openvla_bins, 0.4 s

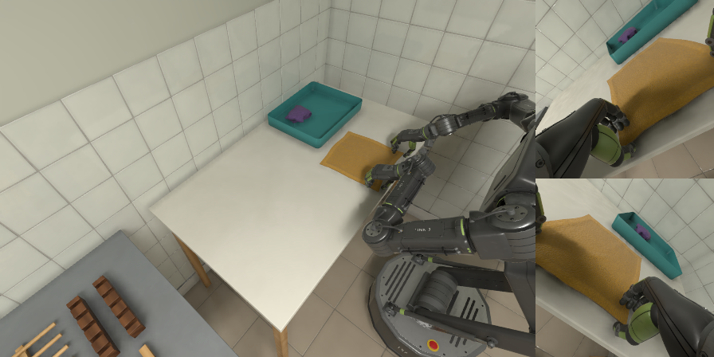R 583 -115 1266, 2 63 77, -78 -47 41, 31, tips 15 23 124, 21 69 126, 4 70 125, -12 70 122, -28 72 109. L 444 22 1157, 2 63 78, 79 47 -40, 30, tips 15 -24 124, 21 -70 125, 4 -70 125, -12 -70 122, -28 -72 109. Base. Camera 1722, -6 -66 -75

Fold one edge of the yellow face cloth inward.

125 125 128 128 128 128 40 128 130 128 128 124 128 128 123 128 128 124 128 128 124 128 125 127 129 128 128 128 51 128 127 128 128 132 128 128 131 128 128 132 128 128 132 128 128 128 128
